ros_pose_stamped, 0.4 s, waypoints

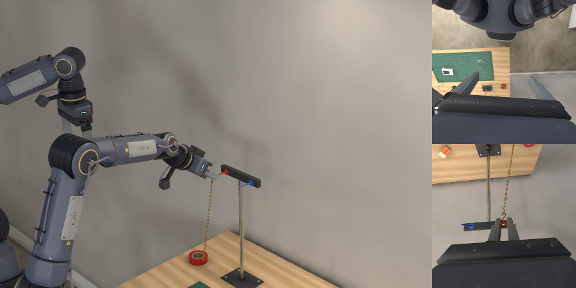R 651 -51 367, 76 10 -64, -13 99 0, 13. L 304 56 521, 0 0 -100, 0 100 0, 110. Camera -389 -1575 1270, 52 75 -40, 81 -58 -3
right_pose: {position: {x: 0.6510, y: -0.0507, z: 0.3667}, orientation: {x: -0.059, y: 0.905, z: 0.027, w: 0.421}}
right_gripper: {position: 0.0131}
left_pose: {position: {x: 0.3039, y: 0.0557, z: 0.5206}, orientation: {x: 0.000, y: -1.000, z: 0.000, w: 0.001}}
left_gripper: {position: 0.1100}

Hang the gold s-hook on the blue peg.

right_pose: {position: {x: 0.6351, y: -0.0760, z: 0.3675}, orientation: {x: -0.059, y: 0.905, z: 0.026, w: 0.420}}
right_gripper: {position: 0.0112}
left_pose: {position: {x: 0.3038, y: 0.0556, z: 0.5206}, orientation: {x: 0.000, y: -1.000, z: 0.000, w: 0.000}}
